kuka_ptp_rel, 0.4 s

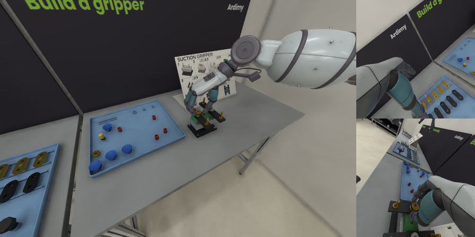R joints 137 69 -100 118 119 -57 -39, 606 -214 127, 3 4 -100, 17 98 5, 31, tips 21 32 153, 33 83 155, 9 83 154. L joints 44 81 37 116 88 -104 21, 506 547 357, 0 0 -100, -100 0 0, 119, tips 21 14 152, 30 -130 154, 6 -130 154. Torso joints 365. Base. Head -15 42. Camera 238 -22 442, 72 -19 -67, -26 -97 0

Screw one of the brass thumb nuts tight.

R: PTP_REL {A1 -1.56, A2 -1.25, A3 1.42, A4 -2.18, A5 3.71, A6 -3.24, A7 -7.67}
R: GRIP(30.2)
L: PTP_REL {A1 0.00, A2 0.07, A3 -0.04, A4 0.03, A5 0.03, A6 0.05, A7 0.05}
